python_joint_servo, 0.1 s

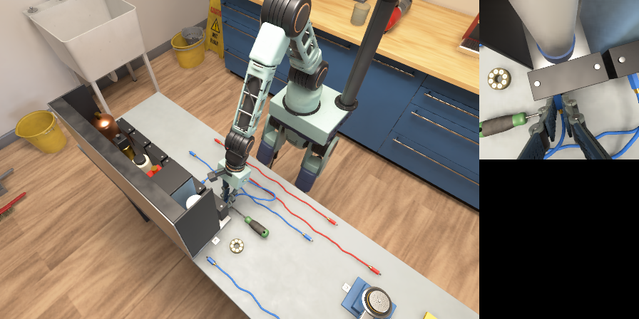R joints -3 30 0 125 -6 10 11, 493 21 69, 27 0 -96, -2 -100 0, 12. Torso joints 430. Base. Camera 791 365 976, -42 -39 -82, -66 75 -2
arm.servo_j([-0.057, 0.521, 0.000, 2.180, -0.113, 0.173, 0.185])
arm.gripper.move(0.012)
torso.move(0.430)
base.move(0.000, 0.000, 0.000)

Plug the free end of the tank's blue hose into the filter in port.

arm.servo_j([-0.051, 0.519, 0.005, 2.187, -0.113, 0.168, 0.181])
arm.gripper.move(0.000)
